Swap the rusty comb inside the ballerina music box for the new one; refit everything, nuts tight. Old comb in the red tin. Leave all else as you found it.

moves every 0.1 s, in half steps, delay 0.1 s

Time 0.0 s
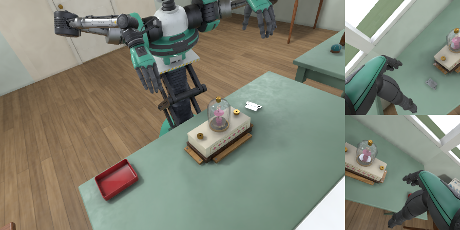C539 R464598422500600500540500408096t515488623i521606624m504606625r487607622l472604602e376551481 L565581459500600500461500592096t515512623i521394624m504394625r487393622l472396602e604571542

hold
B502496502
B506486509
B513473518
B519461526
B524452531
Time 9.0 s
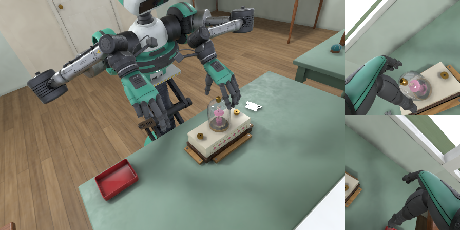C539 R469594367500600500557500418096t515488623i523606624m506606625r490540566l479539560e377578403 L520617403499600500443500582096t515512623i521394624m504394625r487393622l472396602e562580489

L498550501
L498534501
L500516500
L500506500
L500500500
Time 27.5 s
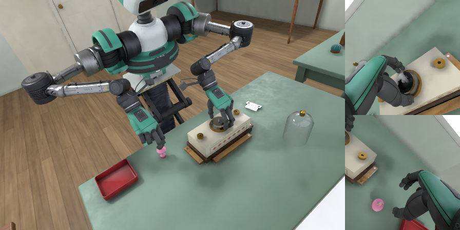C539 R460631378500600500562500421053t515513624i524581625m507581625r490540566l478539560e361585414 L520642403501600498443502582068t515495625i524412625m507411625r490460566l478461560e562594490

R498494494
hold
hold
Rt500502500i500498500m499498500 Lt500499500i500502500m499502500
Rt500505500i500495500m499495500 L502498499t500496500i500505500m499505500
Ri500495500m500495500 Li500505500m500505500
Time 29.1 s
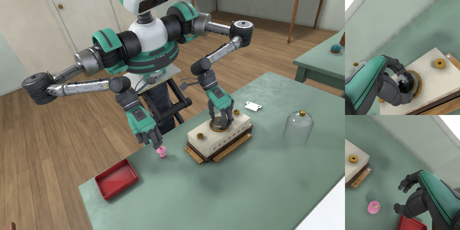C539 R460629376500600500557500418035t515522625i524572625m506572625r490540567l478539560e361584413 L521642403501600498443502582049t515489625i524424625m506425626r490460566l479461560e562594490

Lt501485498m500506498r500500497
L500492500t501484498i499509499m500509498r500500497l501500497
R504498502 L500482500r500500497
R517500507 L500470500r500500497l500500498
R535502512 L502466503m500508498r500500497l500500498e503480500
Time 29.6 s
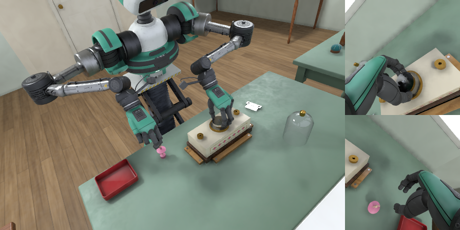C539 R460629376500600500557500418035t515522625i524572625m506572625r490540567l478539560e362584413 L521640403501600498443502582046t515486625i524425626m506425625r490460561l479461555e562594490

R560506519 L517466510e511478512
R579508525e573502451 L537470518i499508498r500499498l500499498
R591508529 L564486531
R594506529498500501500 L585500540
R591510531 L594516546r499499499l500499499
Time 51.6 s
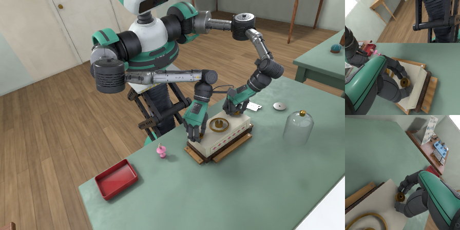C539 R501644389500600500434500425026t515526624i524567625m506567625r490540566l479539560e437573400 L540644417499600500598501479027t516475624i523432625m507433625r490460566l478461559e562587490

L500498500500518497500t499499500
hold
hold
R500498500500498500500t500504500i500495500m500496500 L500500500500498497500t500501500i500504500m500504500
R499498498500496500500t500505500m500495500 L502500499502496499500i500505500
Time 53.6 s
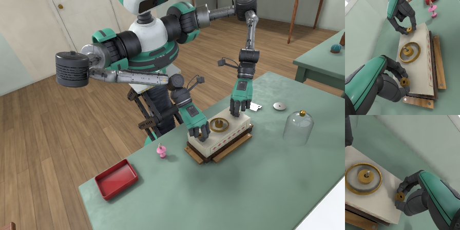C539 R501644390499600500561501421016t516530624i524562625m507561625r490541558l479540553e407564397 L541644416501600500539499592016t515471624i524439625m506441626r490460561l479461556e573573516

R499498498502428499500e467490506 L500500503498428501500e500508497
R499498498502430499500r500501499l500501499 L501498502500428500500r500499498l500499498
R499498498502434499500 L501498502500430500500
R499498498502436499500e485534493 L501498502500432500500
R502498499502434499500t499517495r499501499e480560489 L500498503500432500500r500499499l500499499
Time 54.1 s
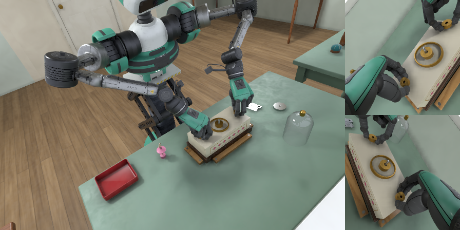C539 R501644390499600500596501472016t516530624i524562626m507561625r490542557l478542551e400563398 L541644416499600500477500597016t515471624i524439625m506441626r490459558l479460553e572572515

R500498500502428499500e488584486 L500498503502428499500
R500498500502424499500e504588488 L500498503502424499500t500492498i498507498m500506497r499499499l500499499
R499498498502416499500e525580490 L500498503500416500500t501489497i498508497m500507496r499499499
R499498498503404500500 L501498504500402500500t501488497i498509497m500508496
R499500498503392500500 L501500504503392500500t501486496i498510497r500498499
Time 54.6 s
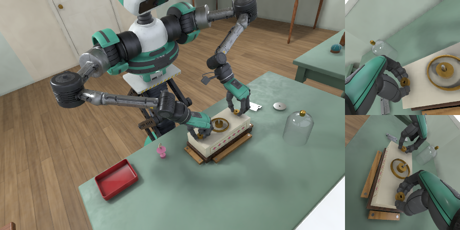C539 R501644389500600499593501537016t516530624i524562626m507561625r489543556l478542551e399582395 L541644417500600499422500562016t515471624i524439625m506441625r490458557l478458551e568572502

R500500500503386500500 L500500503503386500500e450520415
R500500500503384500500 L498500504502384499500e446510423
R500500500503384500500e621500515 L498500504502386499500e436486430
R498498501501398502500 L497500502502400499500e440470442
R498498501501440502500 L498498501500440500500
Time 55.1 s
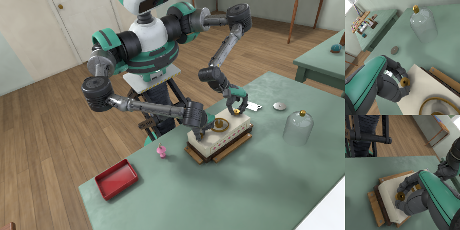C539 R501644389501600499529500596016t516531624i524562626m507561625r489543556l478542551e425587396 L541644417500600499403500476016t516471624i524439626m506442625r490457556l478458551e555574481

R500498500501478502500 L498498501
Lt500489497i499508497m500505498
Lt500490498i499507498m500504499
Rt500510497i499493498m499495498 Lt500493498i499505498m500503499
R498498501500502500500t500502500i500498500m500499500 L498498501500504500500t500498500i499501500m500501500
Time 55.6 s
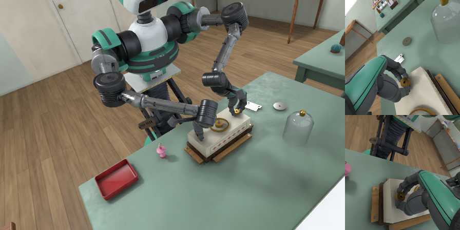C539 R501644389500600500492500600016t515531624i524562626m507561625r489543556l478542551e433587398 L541644417500600500418500443016t515472624i524440626m506441625r490457556l478458551e551572477

R498500501500504500500t500499500i500501500m500501500 L498498501500506500500t500501500i499499500m500500499
R498500501500508500500t500499500i500502500m501502500 L498500501500508500500t500501500i500499500m500499500
R498500501498516501500t500499500i500502500m500502500 L498500501500516500500t500502500i500498500m500498500
R498500501498538501500t500498500i500503500m500502500 L500498500500538500500t500502500i500498500m500497500e510480515
R500498500500562500500t500496500i500504500m500504500e438494485 L502498499500562500500t500503500i500497500m500497500
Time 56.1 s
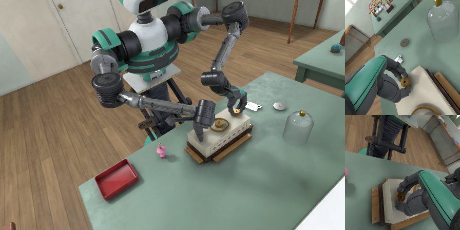C539 R501644389500600500501500600022t515528625i525564626m507564625r489543556l478542551e431587397 L541644417500600500413500451021t515474624i524436626m506440625r490457556l478458551e551571478

R498498501500586500500m500503500 L500498500500584500500t500501500
R498498501499600498500t500499500i499502500r500500503l501498502 L500498500500600500500t500499500i500497500m500497500r500501501l500501501
R500498500499608498500r500499504l501497503e392486496 L500498500498606501500t500498500m500496500r500500503l500500503e544474569
R500498500499608498500r500498507l500498505 L500498500498608501500m500496500r500501504l501502505
R500498500499606498500t500501500e421468507 L500498500500606500500r500503505l500501503e544488579
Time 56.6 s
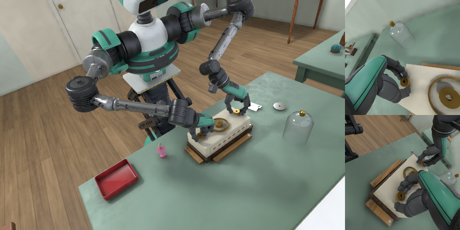C539 R501644389499600499574501567028t515525625i524568626m507567625r490542559l479539554e409585394 L541644417500600500405500531026t515474624i524433626m506434625r490457558l478459553e560565490

R501498502500602497500i500499500r500501503l501500502e441452510 L500498500499600498500r500502506l501502504
R501496502500592497500r500500502l501500502 L499498498498590501500r500500503l501501504
R500498503499580498500r500500502 L499500498498580501500r500500503l501501503
R500500503500576500500l500500502e492476503 L502502499498574501500r500500502e520504549
R500500500500576500500l500500502 L502502499501574502500l500500501
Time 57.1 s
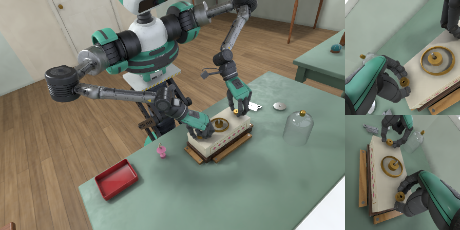C539 R501643390500600499600500491026t515526625i524567626m507567625r490541565l479539558e396574396 L541644417500600500459500591026t515474624i524432626m506433625r490459564l479461559e569564508

R500500497500578500500r500499501 L502498499501576502500
R500496497499576498500 L500498497498576501500
R502498499497574500500 L500498497498570501500
R500498500498570501500 L500498497498568501500e514550512
R500500500500572500500 L500500500500570500500e515580504
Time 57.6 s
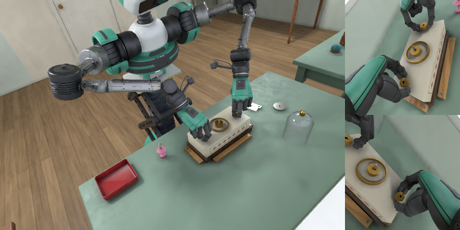C539 R501643390500600500573500431026t515526625i524567626m507567625r490540566l478539559e400573396 L540644416500600501523499597026t515474624i524432626m506433625r490459565l479461560e571566515

R500500500500580500500 L501502502500578500500e510594493
R501502502498586501500 L501502502500588500500
R503500500498594501500 L500500500500598500500
R500502500501604502500e596512508 L499498498500604500500
R498500501501608502500 L497500500500608500500
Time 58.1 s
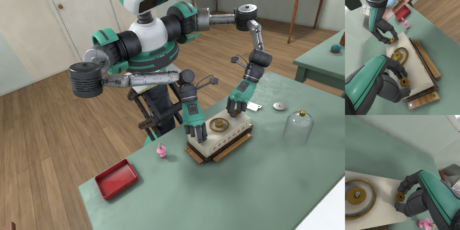C539 R501643389501600500505500400026t515526625i524567626m506567625r490540566l478539559e416573395 L540644416500600501584499554026t515474624i524432626m506433625r490459566l479461560e572584510

R500500503501608502500e590510520 L498500501500608500500
R500502503501608502500e588486528 L498500501500608500500
R500500503500606503500e585464538 L498498501500606500500e439494406
R498498501498574501500e560472529 L498498501500574500500
R500496500500532500500 L500496500500534497500
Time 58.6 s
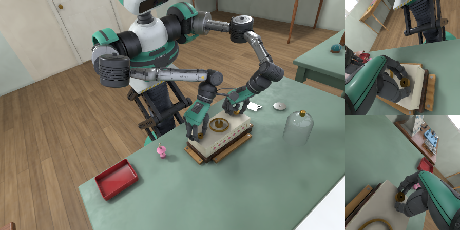C539 R501644389500600500427500432026t514526625i524567626m506567625r490540566l478539559e439572401 L540644417499600500596501471026t515474624i524432626m506433625r490459566l479461560e561588488

hold
Lt499499500
R501500502500500500500t500503500i500496500m500498500 Lt499500500i500503499m500502500
R500500500500498500500t500507500i500493500m500495500 L500500500500498500500i500507499m500505500
R500500500500496500500i500493500m500495500 L500500500500496500500i500506500
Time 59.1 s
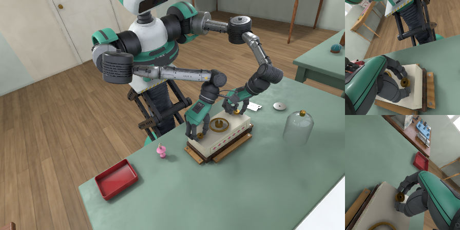C539 R501644389500600500418500443024t515527625i524565626m506566625r490540566l478539559e442570403 L540644417500600500590500457025t515475624i524434625m506434625r490459566l479461560e558587484

R499500498500496500500t500501499i500493499m500495500 L500500500499494498500i500504500m500505500
R498500501500496500500i500498499m500495500 Li500505500m500505500
R498500501500494500500t501510498i499495499m500498499 L500498500500496500500i500503500m501505500
R500500500500492500500t502518496i499493498m499496498r500500497l501501498 L500498500500492500500i499500500m501503500
R500500500500460500500t502523493i498490496m499494496 L502500499500458500500t501493499i499503499m500502499l500500499
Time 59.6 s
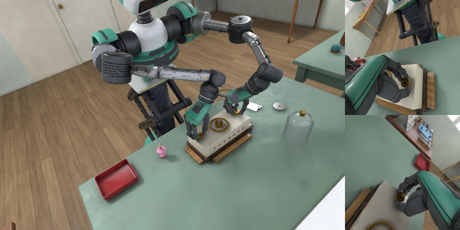C539 R501644389500600500421500439018t515528625i524561626m507561626r490540566l478539559e441570403 L540644416500600500592500461020t515475624i524440626m506440626r490459566l479461560e559587485

R500500500500418500500t502522493i498489496r500500497l501501497e455468488 L502500499500418500500t501488497i499506498m499505497r500500497l501500497e547496567
R499498498500392500500r500500497 L503500500500392500500t501486496i499508497m499506496
R499498498500386500500t502520494l500500498 L503498500500384500500t502486497i498509497m500507497r500500497l501499497e553484602
R500498497500388500500r500500497l500500498 L502498499500384500500t503486496i498510496m500508496r500500497l501499497
R500498497500390500500 L502498499498388501500
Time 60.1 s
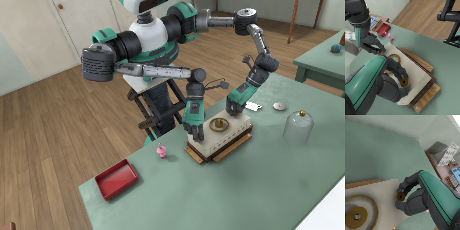C539 R501644390500600500488500401016t515530625i524561626m506561625r490540561l479540556e429564400 L540644416501600501592499538016t514471624i524440625m506441625r490459562l479461556e569586502

R500496497502400499500m500494498r500501497l500501498e411490492 L501498502497398500500t503486496r500500497l500500498e519456568
R500496497502414499500 L501498502497412500500i498509497l500500498
R500498497500422500500r500501498l500501498 L501498502498420501500r500499497l500500498e501446526
R500498497499424498500 L500498503498424501500
R499498498502426499500r500501498l500501498 L500498503500424500500m500507497r500499498l500499499e499482506
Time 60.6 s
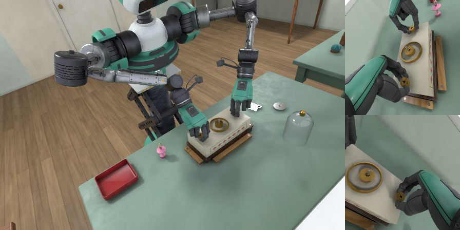C539 R501644390499600500565500424016t515530625i524561626m506561625r490541558l478541553e408563397 L541644416500600501534499594016t514471624i524440625m506441625r490459558l479460553e573576516

R499498498502426499500e462500505 L500498503500424500500
R500498500502428499500 L500498503500426500500
R500498500502432499500t501520494r500502499 L500498503499430498500m499508497r499499499l500499499
R502498499502434499500t501517495i498489497m500495498e484536492 L500498503499432498500
R502498499500430500500t501519494i498488496m500494497e486568488 L500498503500430500500
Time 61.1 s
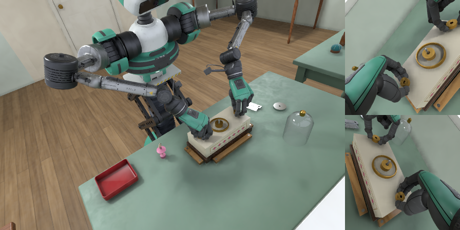C539 R501643390500600500598500478016t515530625i524561626m506561625r490543556l478542551e399564398 L541644416499600500471500596016t514471624i524440625m506441625r490458556l478459551e572573515

R500500500500424500500t501520494e495586486 L500498503500424500500
R500500500502420499500e507582490 L500498503502420499500
R498500501502412499500 L500498503502412499500
R498500501500398500500 L500500503502398499500t503486496i497511496
R500500500500388500500 L500498503502388499500e452510411
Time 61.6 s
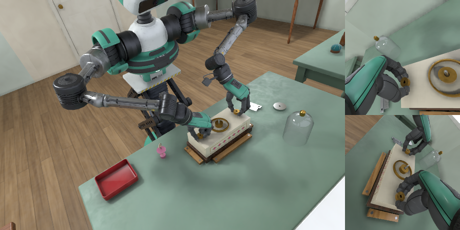C539 R501643389500600500588500548016t514531625i525561626m506561625r490543556l478542551e400582395 L541644417499600499415499552015t514471624i524440625m506441625r490458556l478458551e568573501

R500500500502384499500 L500498503502384499500
R498500501502384499500 L498500504502386499500e446510423
R498500501500384500500e618500517 L498500504503386500500e439482431
R498500501498404501500 L497498502502406499500m500505497e445472446
R498498501498448501500t504519494i497488496 L497498502500450500500
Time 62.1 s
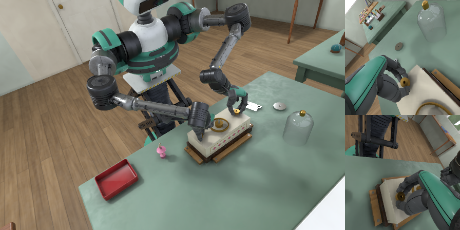C539 R501643389501600501506499600016t513531625i525561626m506561625r490543556l478542551e426587396 L541644417500600500411500454016t515472624i524440625m506442625r490458556l478458551e555574481

L498498501500486500500
L498498501t501487497i498509497m500504499
R498500501498500501500t503517495i498489496m500495498 Lt501486496m500505498
Rt503515496 Li498510497
Rt503513497i498491497m500496499 Lt501488497i499509497m500505498
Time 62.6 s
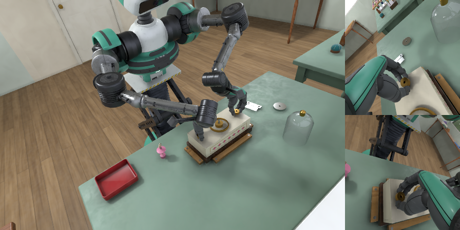C539 R501644389500600500492500600016t514530625i524561626m506561625r490543556l478542551e433587398 L541644417500600500418500443016t515472624i523440625m506441625r490458556l478458551e551572477

Rt501505499i499497499m500498500 Lt500496499i500503499m500502499
R497500500500504500500t500500499i500501500m500501500 L498498501500504500500t500501500i500499500m500499500
R497500500500508500500t500499500i500501500 L498498501500506500500t500501500
R498500501500512500500t500499500i500502500m500502500 L500500500500512500500t500502500i499498500m500498500e501488504
R498500501498530501500t500498500i500502500m500502500 L500500500500530500500t500502500i499498500m500497500
R500498500498554501500t501496500i500506500m500505500r500499501l500500501e448492488 L500498500500554500500t500503500i500497500m500496500
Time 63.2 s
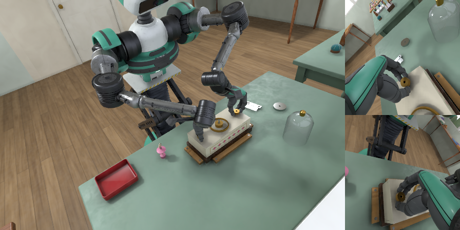C539 R501644389500600500499500600021t513527625i524563626m506563625r490543556l478542551e431587397 L541644417500600500414500449021t515474624i524437626m506439625r490458556l478458551e551571478

R500498500500580500500t501497500r500498504l501498503 L500498500498580501500t500502500m500497500
R500496500499596498500t501499499i500503499m500502500r500499503l501497504 L500498500497598500500t500499500i500497500m500495500r500502502l500501501e537468552
R498498501499606498500r500498506l500499503 L500498500499606498500r500501504l501502505
R498498501499608498500t501501500i500499500r500499504l500500502e400476500 L500498500500606500500l500501504
R500498500499608498500r500500504l500500502 L500498500500604500500r500501506l500501503
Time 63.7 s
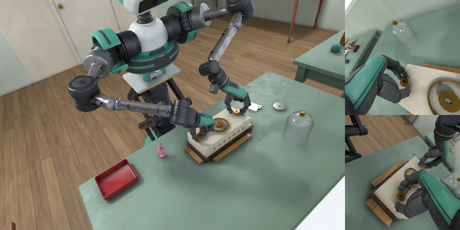C539 R501644389499600500570501571028t514525624i524568625m506567625r490541561l478540555e411585395 L541644417500600500403500526026t515474624i523433626m506433625r490459559l478460554e559565489

R503496500499604498500r500500502e435454509 L500498500498602501500l500500502e542496580
R503496500499594498500r500500502l500500502 L500498500498592501500r500501505
R501496502499582498500r500500502e475446510 L500498500498580501500r500500502l501500502
R498498501499574498500r500500502l501500502 L500500497500574500500r500500502
R498500501500574500500e497488502 L500500497500574500500m501500500l500500502
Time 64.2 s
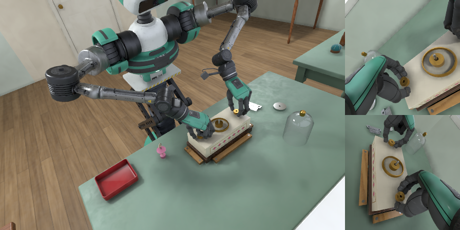C539 R501643389499600500600501495027t515526625i524568626m506567625r490541565l478540558e397574396 L541644417500600500454500589026t515474624i523433626m506433625r490460565l478460557e568564508

R500502500500576500500r500499501 L502502499500574500500l500500502e511502536
R502500499499578498500l500499501 L502500499500574503500
R503494498499576498500 L500496497498574501500
R500500500500572500500 L500500500498572501500e511544509
R502498499498572501500 L500498497500570500500e516572508
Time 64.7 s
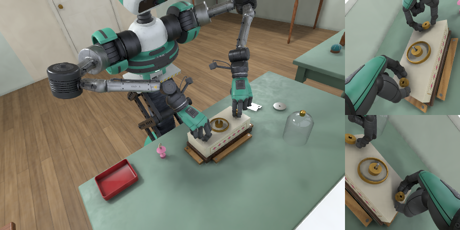C539 R501643390500600500576500435027t515526625i524567626m506567625r490540566l479539559e399572396 L540644416500600500519500598026t515474624i523433626m507433625r490460566l478460559e571566515

R502500499498578501500 L503500500500576500500e511588495
R500500500498586501500 L503500500500586500500e502586479
R500500500500594500500 L501500502500594500500
R498502501500600500500e593506507 L497502502500602500500
R498500501501606502500 L497498500498608501500
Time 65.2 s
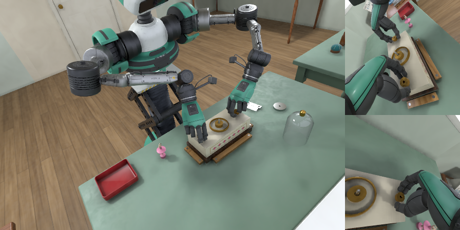C539 R501643389501600500510500401027t515526625i524567626m506567625r490540566l479539560e415572396 L541644417500600501581499559026t515474624i523433626m507433625r490460566l478460559e572584512

R498500501500608503500 L497500500500610500500
R500502503501608502500e588508524 L497502500500610500500e448506399
R500502503501608502500e586476535 L497500500502608499500e440490401
R501498502500586500500e567464533 L500498500500584497500
R501496502498544501500 L500496500500544497500
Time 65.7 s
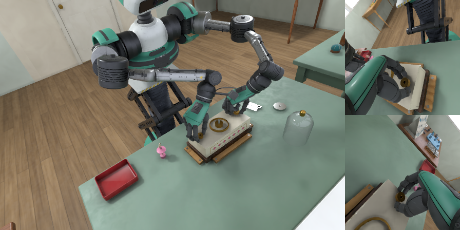C539 R501644389500600500431500428027t515526625i524567626m506567625r490540566l479539560e438572401 L540644416499600500597501476027t515474624i523433626m507433625r490460566l478460559e562588489

R498498501500512500500 Lt499499500
hold
Lt499498501
Rt500506500i500494500m500496500 L500500500t500501500i500506499m500505500
R500498500500498500500 L501500502500498500500i500506500
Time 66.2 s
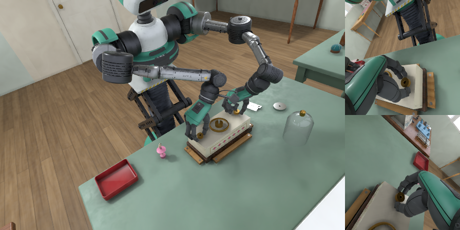C539 R501644389500600500418500443026t515526625i524567626m506567625r490540566l479539560e442570403 L540644416500600500591500458026t515475625i523433626m507433625r490460566l478460559e558587484

R500498500500496500500t500503499i500493499m500495500 L501500502500496500500i500506500m500505500
R499498498500494500500t500500499i500493499m500495500 L498500501500494500500i500505500m500505500
R499500498500494500500i500499499m500495500 Lm500505500
R500500500500494500500t501507499i499499500m500500499 L500500500500496500500i500500499m500505500
R501498502500472500500t501515497i499497499m500498498r500500497l500501498 L503500500500470500500t500498500i500502500m500501500
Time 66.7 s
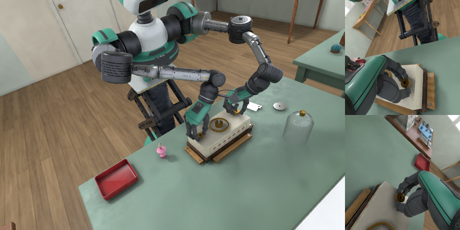C539 R501644389500600500420500440019t515526624i524560625m506561626r490540566l479539560e441570403 L540644417500600500592500460021t515476624i524440626m507440625r490460566l478460559e559587485

R502498499500430500500t501519495i498494498m500496497l501500497 L503500500499428498500t501492499i499505499m499503498r500500499l501500499e544496559
R499498498500398500500i499492497m500494498r500500497l501501497 L503500500499398498500t501486497i499508498m499506497r500500497l501500497
R497498500500386500500t501518494m500494497r500500497l501501497e421466482 L502498499500386500500t501483496i498510497m499509496e553488600
R499498498500386500500r500500497 L502498499500384500500t502485496r500500497l501500497
R499496498500388500500r500500497l500500498 L502498499498386501500i498509497r500500497
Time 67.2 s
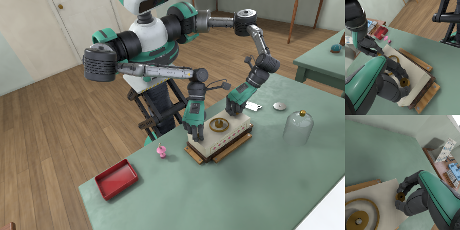C539 R501644389500600500471500404016t516530624i524560625m506562625r490540563l479540556e430565400 L540644416501600501597499522016t514472624i524441626m506440626r490460564l479460557e568586500

R499496498500396500500t500517495r500500497l500500498e407490490 L503498500498394501500r500500497l500500498e521456571
R499496498500408500500 L503498500498408501500t503486496r500500497l500500498
R499496498502418499500r500501497l500501498 L501498502499418498500r500500497l500500498
R498496497500422497500e435504502 L501498502499422498500
R499496498500424497500 L501500502500424500500i498510496m500509496r500499498l500499498e500476510
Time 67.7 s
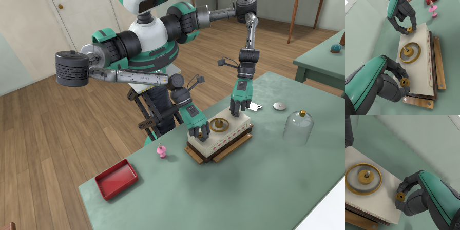C539 R501644390499600501561501421016t516530624i525561625m507562624r491540558l479541552e409563397 L541644416500600501538499593016t514472624i524441626m506440626r490461559l479460553e573577516

R499498498500426500500r499501499l500501499 L501498504498426501500
R499498498500426500500 L501498504500426500500
R499496498502428499500 L502498503499428498500r500499499l500499499
R499496498502432499500i498492497m499493498r500502499 L500498503499430498500
R500498497502432499500e481556491 L500498503499430498500
